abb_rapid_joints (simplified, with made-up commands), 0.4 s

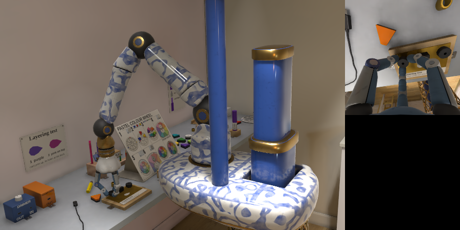R joints -5 42 28 123 -44 27 -159, 389 186 39, -1 0 -100, -68 -73 0, 21, tips 0 -17 146, 17 10 146, -16 10 146. Torso joints 468. Base. Camera -543 996 644, 59 -77 -26, -80 -59 -6
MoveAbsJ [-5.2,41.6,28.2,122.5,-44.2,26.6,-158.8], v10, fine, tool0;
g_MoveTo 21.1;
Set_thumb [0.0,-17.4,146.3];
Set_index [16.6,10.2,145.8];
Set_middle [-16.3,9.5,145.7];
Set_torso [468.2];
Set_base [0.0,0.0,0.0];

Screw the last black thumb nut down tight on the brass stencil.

MoveAbsJ [-5.2,41.8,28.1,122.5,-44.4,26.5,-158.7], v10, fine, tool0;
g_MoveTo 5.9;
Set_thumb [0.0,-9.2,143.2];
Set_index [6.0,3.4,141.6];
Set_middle [-7.1,3.6,141.6];
